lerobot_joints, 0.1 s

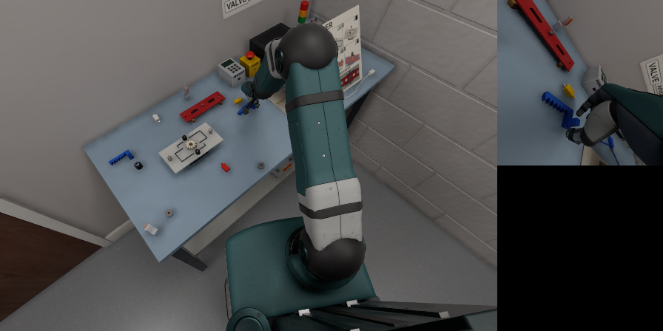R joints -3 48 98 -9 -27, 700 33 34, 17 -26 -95, 91 41 5, 17, tips 15 24 124, 15 69 125, 6 43 74. Torso joints 597. Base. Camera 5 163 751, 48 -8 -87, -15 -99 0
{"j1.pos": -3.1, "j2.pos": 47.6, "j3.pos": 97.8, "j4.pos": -8.5, "j5.pos": -26.6, "grip.pos": 18, "thumb_x.pos": 15.2, "thumb_y.pos": 24.4, "thumb_z.pos": 124.3, "index_x.pos": 15.1, "index_y.pos": 69.4, "index_z.pos": 125.4, "middle_x.pos": 5.8, "middle_y.pos": 43.2, "middle_z.pos": 73.7, "t1.pos": 596.9, "forward.pos": 0.0, "left.pos": 0.0, "turn_left.pos": 0.0}

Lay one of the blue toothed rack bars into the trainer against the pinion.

{"j1.pos": -2.2, "j2.pos": 47.7, "j3.pos": 95.8, "j4.pos": -3.7, "j5.pos": -10.4, "grip.pos": 17, "thumb_x.pos": 15.4, "thumb_y.pos": 24.5, "thumb_z.pos": 124.3, "index_x.pos": 14.9, "index_y.pos": 68.9, "index_z.pos": 125.3, "middle_x.pos": 5.7, "middle_y.pos": 43.4, "middle_z.pos": 74.1, "t1.pos": 596.9, "forward.pos": 0.0, "left.pos": 0.0, "turn_left.pos": 0.0}
